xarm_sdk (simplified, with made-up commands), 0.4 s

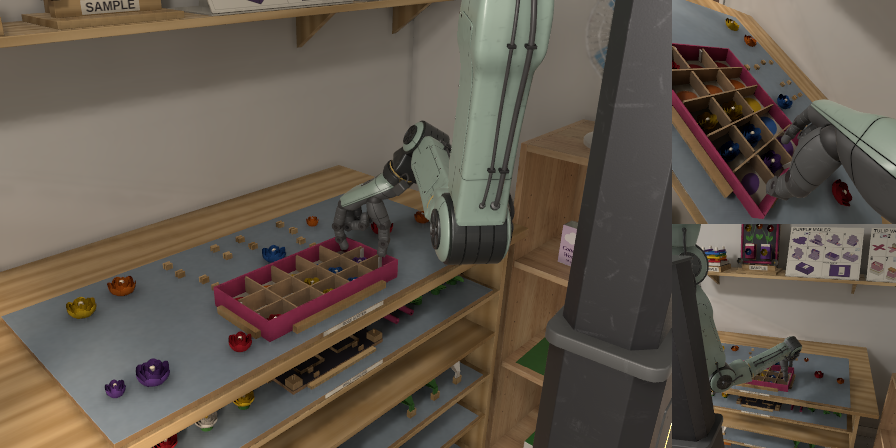R 470 -245 925, 0 0 -100, 97 24 0, 43, tips 16 10 149, 22 92 150, 8 53 81, -13 50 71. Base. Camera -256 697 1506, 59 -70 -41, -77 -64 0
arm.set_servo_cartesian([470.4, -245.4, 924.7, 179.9, 0.0, 103.7])
arm.set_gripper_position(321)
arm.move_thumb(15.9, 10.3, 149.2)
arm.move_index(21.8, 92.5, 150.2)
arm.move_middle(8.3, 53.2, 80.6)
arm.move_ring(-13.3, 49.6, 71.5)
base.move(0.0, 0.0, 0.0)

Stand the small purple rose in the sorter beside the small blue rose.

arm.set_servo_cartesian([469.8, -239.2, 931.6, 179.9, 0.0, 103.2])
arm.set_gripper_position(317)
arm.move_thumb(19.2, 11.3, 149.2)
arm.move_index(19.6, 90.9, 150.2)
arm.move_middle(8.3, 52.2, 89.6)
arm.move_ring(-13.3, 48.7, 79.4)
base.move(0.1, 0.0, 0.0)
